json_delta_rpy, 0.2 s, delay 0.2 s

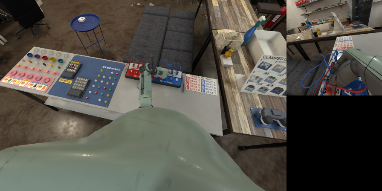R 775 -3 63, 70 1 -72, -10 -99 -11, 2, tips 19 39 149, 22 66 151, 8 54 75, -13 52 68. Base. Camera 92 15 847, 46 10 -88, 23 -97 0

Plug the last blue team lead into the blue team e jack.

{"arm": {"position": {"x": 0.9, "y": 1.6, "z": -1.1}, "rotation": {"roll": -0.1, "pitch": -0.3, "yaw": 0.7}, "grip": 0.00}}
